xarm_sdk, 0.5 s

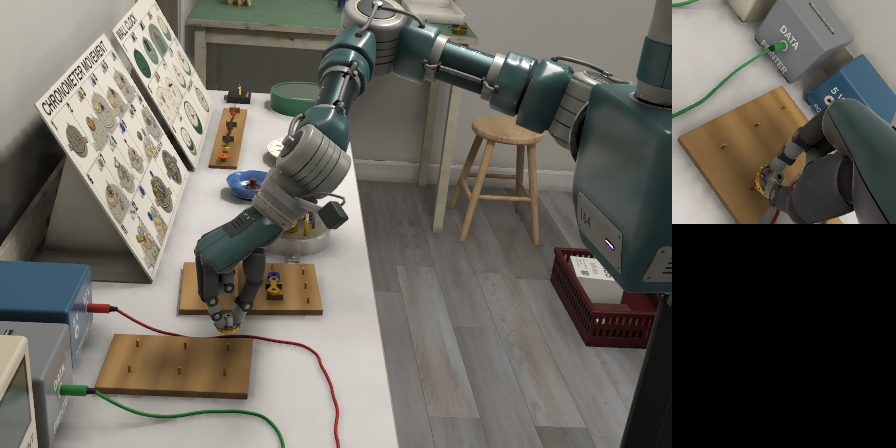R 577 16 62, 5 2 -100, 94 32 6, 2, tips 14 33 124, 18 55 126, 6 45 64, -10 41 56, -22 41 51. Camera 600 920 623, -15 -89 -43, -99 13 8
arm.set_servo_cartesian([577.1, 15.7, 62.1, 176.6, -0.2, 109.0])
arm.set_gripper_position(22)
arm.move_thumb(14.0, 32.7, 124.3)
arm.move_index(17.9, 55.5, 125.8)
arm.move_middle(6.2, 44.8, 63.6)
arm.move_ring(-10.2, 41.0, 56.3)
arm.move_little(-21.7, 41.0, 51.1)

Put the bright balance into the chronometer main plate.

arm.set_servo_cartesian([546.6, -52.2, 110.5, 177.1, 0.0, 108.5])
arm.set_gripper_position(2)
arm.move_thumb(16.4, 47.9, 119.6)
arm.move_index(18.4, 41.3, 119.7)
arm.move_ring(-10.1, 42.9, 55.6)
arm.move_little(-21.5, 41.4, 50.6)
